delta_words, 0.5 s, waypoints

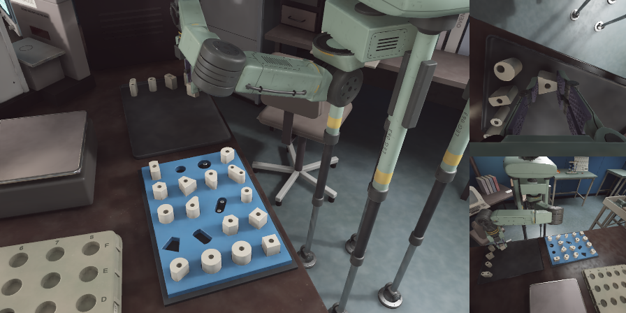R -130 615 1100, 0 100 1, 61 1 -79, 31. Base. Camera 659, 0 64 77, 100 0 0

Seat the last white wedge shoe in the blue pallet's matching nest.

R up 56 near 33 ccw 7 close 10 B500500500
